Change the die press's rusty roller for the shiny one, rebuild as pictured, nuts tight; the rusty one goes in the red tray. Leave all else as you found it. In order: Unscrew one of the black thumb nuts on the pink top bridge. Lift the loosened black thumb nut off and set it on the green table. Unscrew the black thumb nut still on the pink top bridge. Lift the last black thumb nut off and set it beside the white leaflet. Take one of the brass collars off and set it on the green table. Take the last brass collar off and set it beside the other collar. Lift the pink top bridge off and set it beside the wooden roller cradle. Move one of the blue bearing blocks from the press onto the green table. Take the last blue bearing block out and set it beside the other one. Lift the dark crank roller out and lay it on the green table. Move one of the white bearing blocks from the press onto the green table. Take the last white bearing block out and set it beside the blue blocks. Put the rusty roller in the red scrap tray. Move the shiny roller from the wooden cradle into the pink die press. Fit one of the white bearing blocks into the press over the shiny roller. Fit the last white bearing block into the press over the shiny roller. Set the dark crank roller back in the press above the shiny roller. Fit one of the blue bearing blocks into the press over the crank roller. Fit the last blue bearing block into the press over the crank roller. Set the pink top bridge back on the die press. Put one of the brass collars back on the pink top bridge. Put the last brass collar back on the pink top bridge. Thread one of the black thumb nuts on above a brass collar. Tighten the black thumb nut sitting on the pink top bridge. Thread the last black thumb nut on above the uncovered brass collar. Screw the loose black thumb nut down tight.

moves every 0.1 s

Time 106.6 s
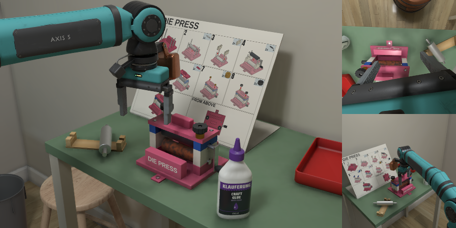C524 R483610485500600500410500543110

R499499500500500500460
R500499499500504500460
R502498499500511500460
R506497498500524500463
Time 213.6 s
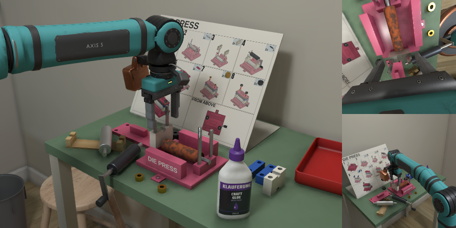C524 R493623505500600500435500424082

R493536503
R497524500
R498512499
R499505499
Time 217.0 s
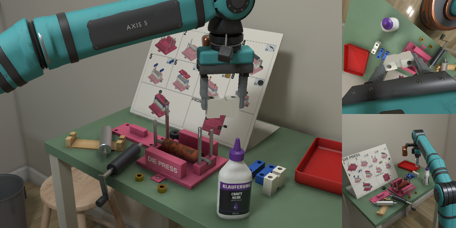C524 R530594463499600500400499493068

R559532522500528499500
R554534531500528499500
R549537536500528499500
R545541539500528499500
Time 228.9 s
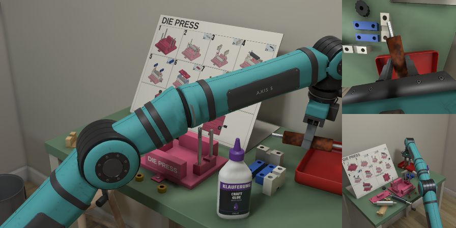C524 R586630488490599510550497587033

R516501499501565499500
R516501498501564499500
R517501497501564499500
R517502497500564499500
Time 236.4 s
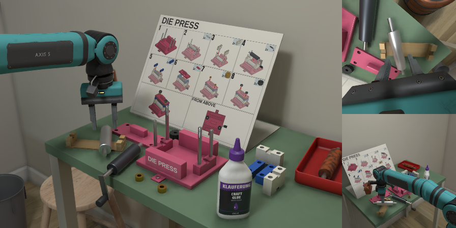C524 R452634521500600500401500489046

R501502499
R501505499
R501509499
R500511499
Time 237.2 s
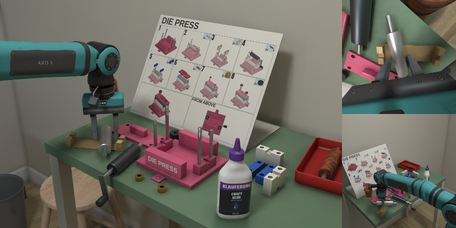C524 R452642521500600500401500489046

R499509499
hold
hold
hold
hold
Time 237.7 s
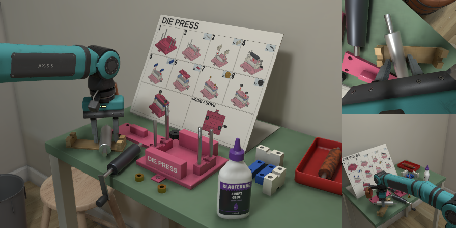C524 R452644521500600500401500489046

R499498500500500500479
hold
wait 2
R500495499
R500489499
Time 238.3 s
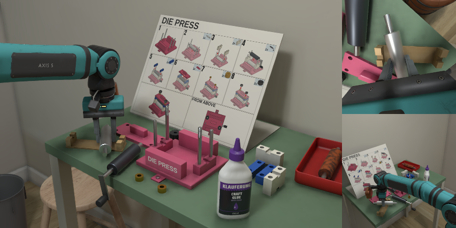C524 R452644521500600500401500489033

R502477498500499500490
R505461496500497500500
R512448492500493500500
R520439489500489500500
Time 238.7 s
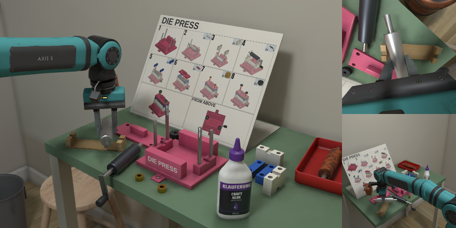C524 R454635520500600500401500486032

R529438484500485500500
R534440482500483500500
R539443479500482500500
R542447477500481500500
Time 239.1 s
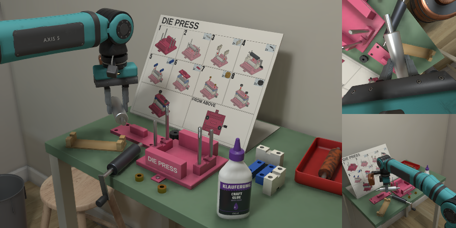C524 R464617516500600500405500470032

R545450476500481500500
R548454474499481500500
R551459473499482499500
R554464471499482499500
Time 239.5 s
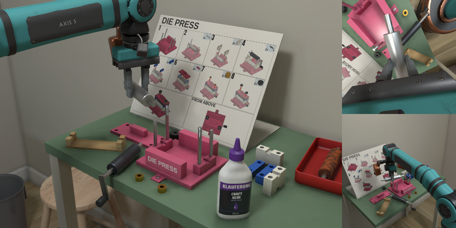C524 R479602508499600500413499450032

R555475471500482499500
R555489470500482500500
R550508473500482500500
R541529478499483499500
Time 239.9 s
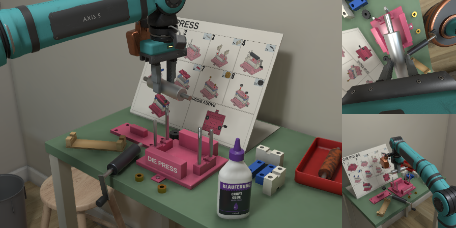C524 R497598499499600501425500434032

R529545484499486499500
R516554490499490499500
R507556495
R502554498
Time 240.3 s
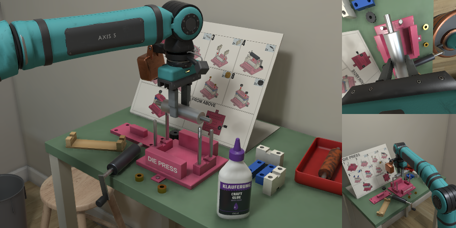C524 R505614495500600500434500425032

R499549499500499500500
R499541500
R498532499
R498522499
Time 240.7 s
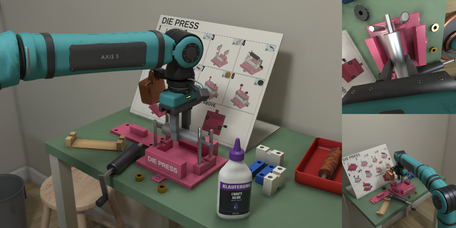C524 R505629495499600500435499424032

R498513499
hold
hold
R499497500
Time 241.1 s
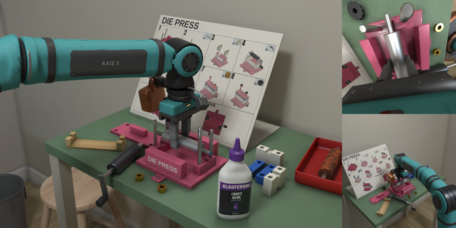C524 R505633495499600500435499424032

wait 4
R498496500
hold
hold
R498497499500500499500
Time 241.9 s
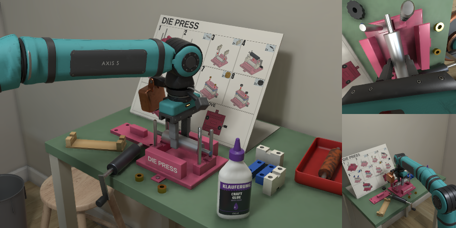C524 R505633495499600500435499424032

R499498498
R499500498
R499502499
R499503499
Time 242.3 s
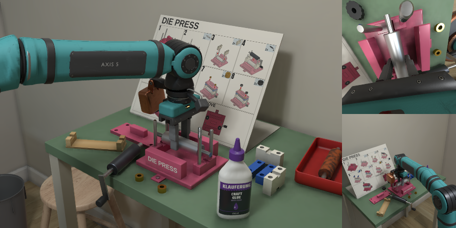C524 R505634495500600500435500424032

R499503500
R499503499
R499503499
R499503499
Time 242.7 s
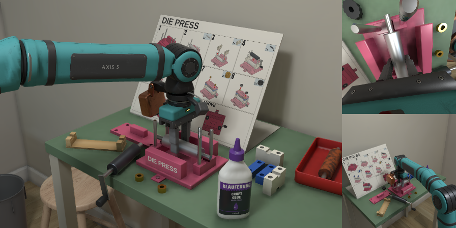C524 R505637495500600500435500424032

R499503500
R499503500
R498504500
R498503499
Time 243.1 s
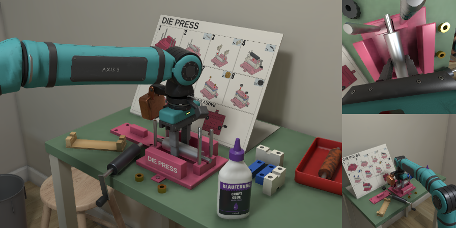C524 R505639495500600500435500424032

hold
hold
hold
hold
hold
R499497500
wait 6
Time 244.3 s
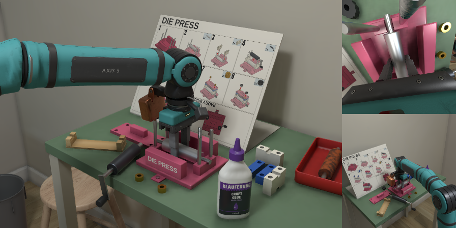C524 R505639495500600500435500424032

R498499499500500500513
hold
hold
R499499500
R499496500
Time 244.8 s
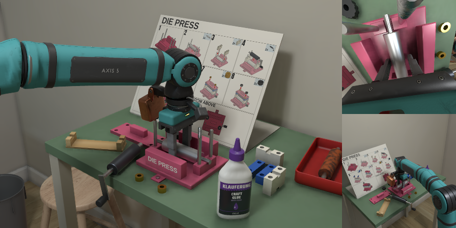C524 R505639495500600500435500424045

R500490500
R500479499
R500462498500502500500
R501447494500507500500
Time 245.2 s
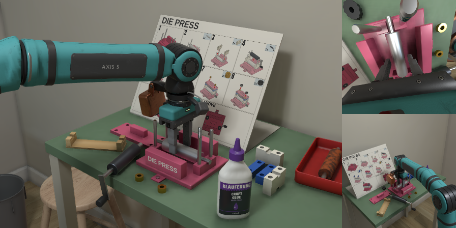C524 R505635495500600500435500424045

R504436487500515500500
R510434478500523500500
R517437468500529500500
R524444460500532500536
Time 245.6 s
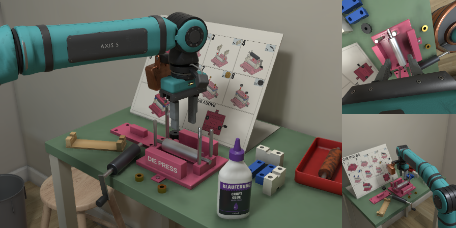C524 R508615489500600500421500439045

R531453454500533500500
R540463453500534500500
R549474455499534500500
R557487463499534500500
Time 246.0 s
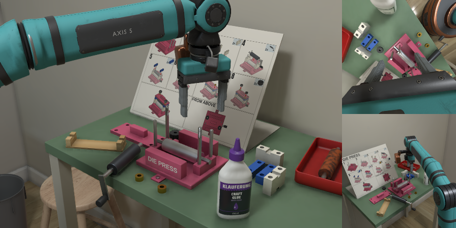C524 R520602475499600500404500472081

R564501477499534499500
R565514492499534499500
R564524508500534499500
R558532522500534499500
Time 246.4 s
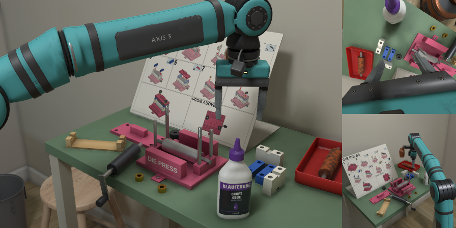C524 R540604471499600500400499509081

R552536532500534499500
R545540539500534499500
R539543542500534500500
R533546541500531500500
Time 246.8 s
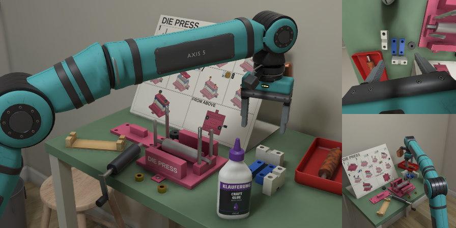C524 R556617482500600500411500545081

R525545535500524500500
R516541527500516499500
R508531517
R503520508500504499500
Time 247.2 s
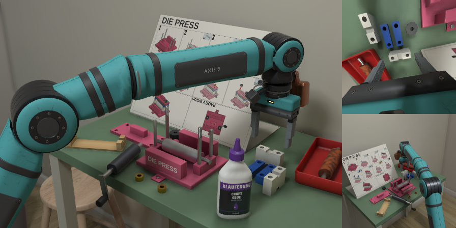C524 R563631492499600500423500564081

hold
hold
hold
hold
R499502499
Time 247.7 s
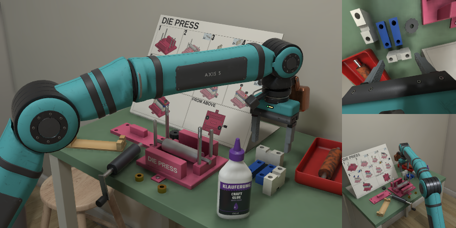C524 R564633493500600500424500565081

R499505499
R498508499
R498510500
R498513500
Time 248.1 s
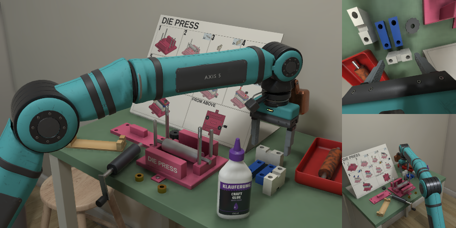C524 R564636493500600500424500565081

R499517500
R499517499
R499513499
R498507499
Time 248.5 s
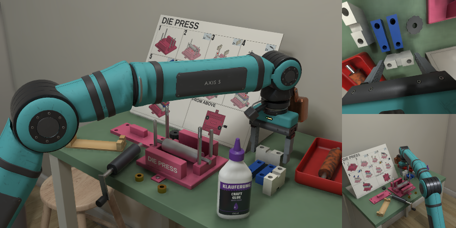C524 R564641493500600500424500565081

hold
hold
R499498500
hold
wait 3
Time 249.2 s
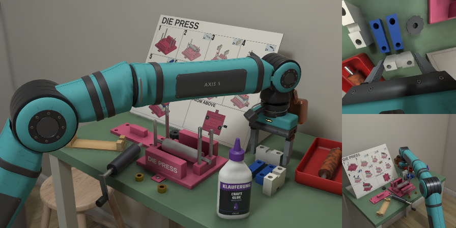C524 R563642493500600500424500565081

hold
R499497499
hold
hold
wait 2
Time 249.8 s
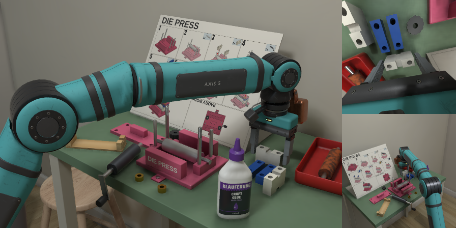C524 R564642493500600500424500565081

R499499500500500500479
hold
hold
hold
R498495500
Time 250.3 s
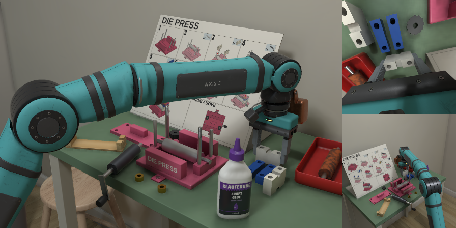C524 R564642493500600500424500565068

R498488499500500500490
R496476496500498500500
R492461489500494500500
R485450480500488500500
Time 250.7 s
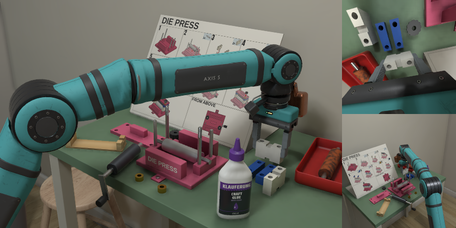C524 R563635491500600499422500563068

R477446469500481500500
R470448461500475500500
R464453456500472500500
R458458456500470500500
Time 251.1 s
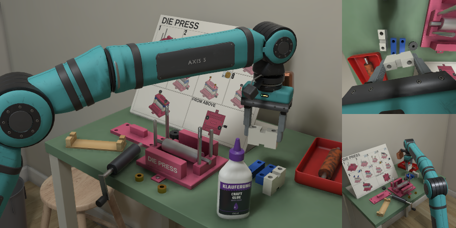C524 R554619479500600500408500540068

R453462455500470500500
R449466458500470500500
R444469462500470500500
R440472470500471500500
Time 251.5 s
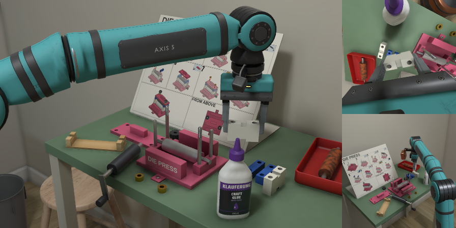C524 R538609466500600500400500507068

R435474480500471500500
R432478494500471500500
R432482510500470501500
R436487526500470501500
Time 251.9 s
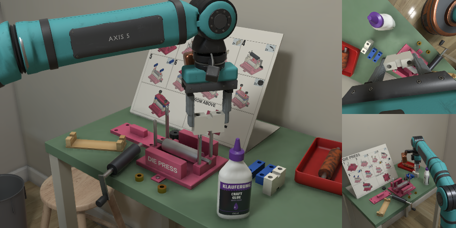C524 R517603464501600500403500475068

R443491540500470501500
R450495551500470500500
R457498558500470500500
R464500563500471500500
